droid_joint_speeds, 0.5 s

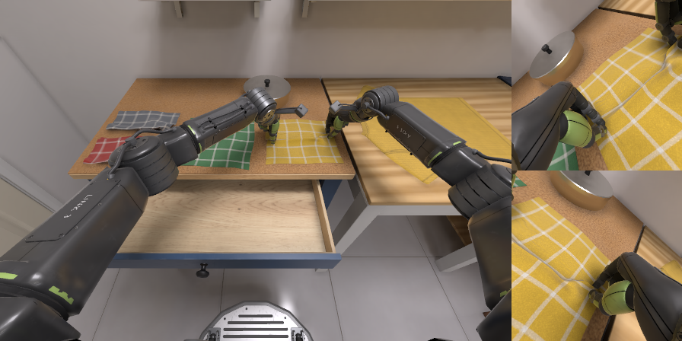R joints 68 37 -64 62 -114 55 -167, 668 -260 815, -2 9 -100, 98 17 0, 0, tips 16 45 122, 16 60 124, 6 45 62, -10 43 56, -22 42 51. L joints 75 -1 -78 49 49 -58 46, 653 -64 815, -2 -9 -100, -98 18 1, 0, tips 15 -36 124, 18 -45 124, 6 -44 69, -9 -40 61, -21 -39 56. Torso joints 342. Base. Head 0 50. Camera 101 -2 1306, 64 0 -77, 0 -100 0

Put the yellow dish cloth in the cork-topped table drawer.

[0.00, 0.00, 0.00, 0.01, 0.00, 0.00, 0.00, 1.00, 0.000, 0.000, 0.000, 0.000, 0.000, 0.000, 0.000, 0.000, 0.000, 0.000, 0.000, 0.000, 0.000, 0.000, 0.000, 0.05, 0.02, 0.03, 0.07, 0.00, -0.07, 0.01, 1.00, 0.000, 0.000, 0.000, 0.000, 0.000, 0.000, 0.000, 0.000, -0.011, 0.000, -0.002, -0.006, -0.001, -0.002, -0.005, 0.000, 0.000, 0.000, 0.000, 0.00, 0.00]
